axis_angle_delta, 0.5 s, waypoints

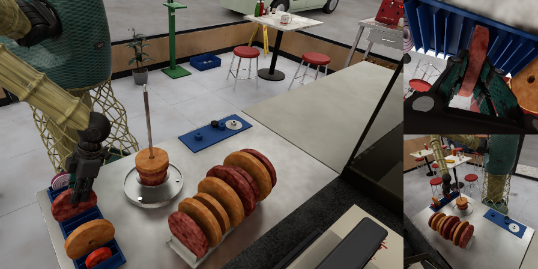R 558 -549 108, -19 -34 -92, 89 -47 -1, 20. Camera 1090 -872 744, -31 73 -60, 90 42 5

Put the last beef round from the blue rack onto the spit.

position: 0.2 0.0 3.0; rotation: -0.64 -0.59 -0.49 0.5; gripper: 1.3
